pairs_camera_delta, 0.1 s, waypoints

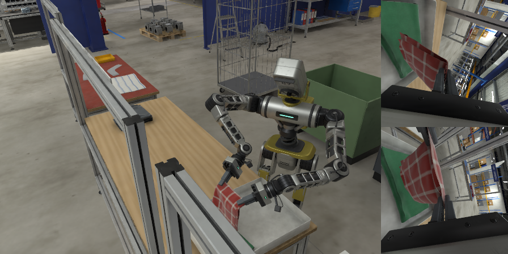R 146 265 1389, -57 73 -37, -43 -65 -62, 4. L 214 326 1277, -89 44 15, -43 -66 -62, 5. Base. Camera 1977, -6 -86 -51

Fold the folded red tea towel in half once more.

R: position x=-9 y=+3 z=-3 rotation rx=-0.1 ry=-0.1 rz=+0.0 grip=-1 | L: position x=-8 y=+4 z=-3 rotation rx=+0.2 ry=+0.3 rz=+0.0 grip=-1 | base forward=+0 left=+0 turn_left=+0.0
